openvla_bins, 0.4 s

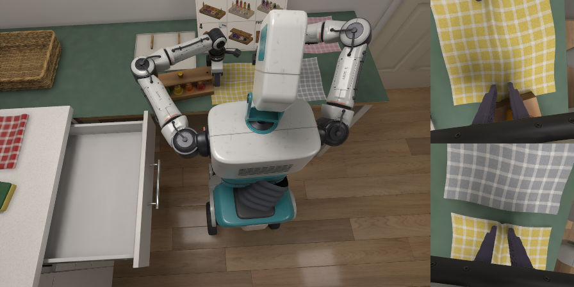R 204 -301 1208, 1 40 92, 2 92 -40, 27. L 10 -296 1210, 2 40 92, 2 92 -40, 26. Base. Camera 1002, -2 -40 -92

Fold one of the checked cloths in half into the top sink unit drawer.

128 128 128 128 128 128 30 128 129 128 128 128 128 29 128 128 128
